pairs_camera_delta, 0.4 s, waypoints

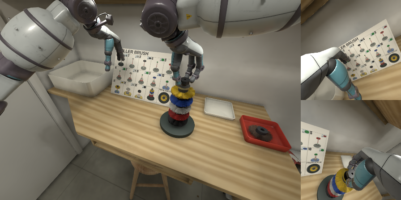R 131 -82 472, 7 78 63, 87 -35 34, 34, tips 19 28 153, 34 81 154, 8 85 155. L -174 -187 605, 0 80 60, -25 59 -77, 119, tips 22 14 152, 30 -130 154, 6 -130 154. Camera 1255, 0 -80 -61

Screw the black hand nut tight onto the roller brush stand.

R: position x=+4 y=-1 z=+0 rotation rx=+0.4 ry=-8.0 rz=-6.4 grip=+13 thumb thumb_x=+2 thumb_y=-4 thumb_z=+0 index index_x=+0 index_y=+10 index_z=+0 middle middle_x=+1 middle_y=+7 middle_z=+0 | L: position x=+1 y=+0 z=-1 rotation rx=+0.0 ry=+0.0 rz=+0.1
